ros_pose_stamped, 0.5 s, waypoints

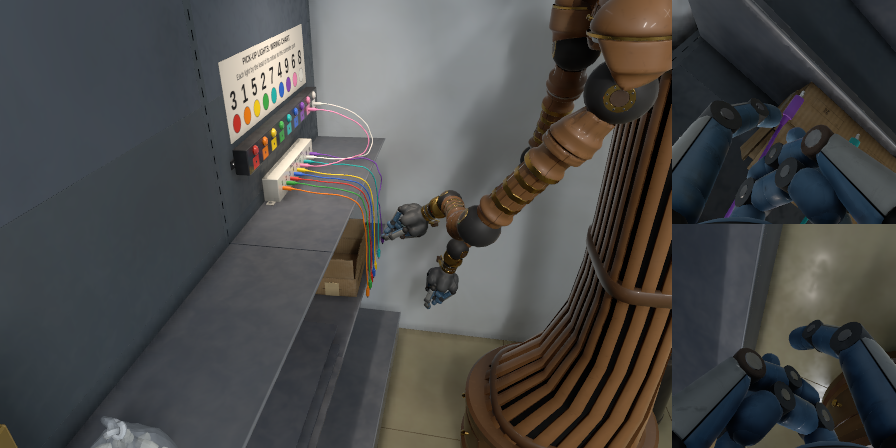R 443 -325 381, 30 -2 -95, -82 50 -27, 0, tips 0 28 137, 20 1 179, 0 -25 92, -20 0 178. L 618 -292 709, 79 -16 -59, -59 6 -81, 0, tips 0 -29 135, 17 0 179, 0 27 89, -17 0 179. Base. Camera 379 1309 1641, 23 -85 -48, -97 -23 -5
right_pose: {position: {x: 0.4425, y: -0.3245, z: 0.3810}, orientation: {x: -0.493, y: 0.857, z: -0.082, w: 0.127}}
right_gripper: {position: 0.0000}
right_thumb: {thumb_x: 0.0000, thumb_y: 0.0278, thumb_z: 0.1366}
right_index: {index_x: 0.0200, index_y: 0.0005, index_z: 0.1787}
right_middle: {middle_x: 0.0000, middle_y: -0.0246, middle_z: 0.0920}
right_ring: {ring_x: -0.0199, ring_y: 0.0002, ring_z: 0.1785}
left_pose: {position: {x: 0.6184, y: -0.2917, z: 0.7095}, orientation: {x: -0.584, y: 0.674, z: -0.360, w: 0.274}}
left_gripper: {position: 0.0000}
left_thumb: {thumb_x: 0.0000, thumb_y: -0.0287, thumb_z: 0.1354}
left_index: {index_x: 0.0171, index_y: -0.0001, index_z: 0.1787}
left_middle: {middle_x: 0.0004, middle_y: 0.0267, middle_z: 0.0886}
left_ring: {ring_x: -0.0171, ring_y: 0.0003, ring_z: 0.1786}
base: {forward: 0.0000, left: 0.0000, turn_left: 0.000}

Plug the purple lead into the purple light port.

right_pose: {position: {x: 0.4424, y: -0.3245, z: 0.3811}, orientation: {x: -0.493, y: 0.857, z: -0.083, w: 0.127}}
right_thumb: {thumb_x: 0.0000, thumb_y: 0.0346, thumb_z: 0.1221}
right_index: {index_x: 0.0200, index_y: 0.0005, index_z: 0.1786}
right_middle: {middle_x: 0.0000, middle_y: -0.0234, middle_z: 0.1038}
right_ring: {ring_x: -0.0200, ring_y: 0.0001, ring_z: 0.1785}
left_pose: {position: {x: 0.6306, y: -0.2940, z: 0.7005}, orientation: {x: -0.584, y: 0.674, z: -0.363, w: 0.272}}
left_thumb: {thumb_x: 0.0000, thumb_y: -0.0339, thumb_z: 0.1215}
left_index: {index_x: 0.0170, index_y: -0.0001, index_z: 0.1788}
left_middle: {middle_x: 0.0004, middle_y: 0.0257, middle_z: 0.1015}
left_ring: {ring_x: -0.0176, ring_y: 0.0005, ring_z: 0.1778}
